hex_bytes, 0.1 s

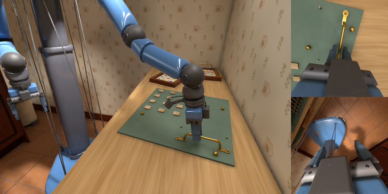R -501 378 606, 0 100 0, -77 0 -63, 94. L 191 384 466, 19 98 -8, -39 0 -92, 23. Base. Camera 1233, 0 44 90, 100 0 0

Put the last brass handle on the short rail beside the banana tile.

800800800800800800000800800800800800800FFF800800800
